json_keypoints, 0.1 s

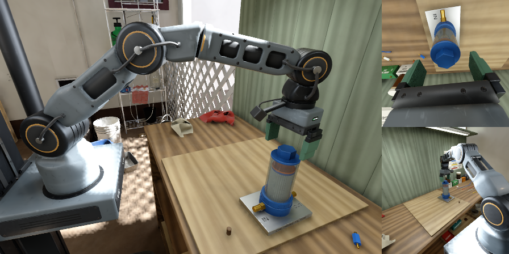R 626 -158 242, 1 1 -100, -23 97 1, 94. Base. Camera 293 -525 497, 20 88 -43, 97 -22 -1
{"arm": {"points": [625.2, -158.9, 361.6, 638.9, -213.2, 241.2, 612.7, -102.4, 242.1]}, "base": [0.0, 0.0, 0.000]}

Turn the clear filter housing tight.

{"arm": {"points": [615.7, -156.2, 399.6, 629.2, -210.5, 279.1, 603.1, -99.7, 280.0]}, "base": [0.2, 0.0, 0.000]}
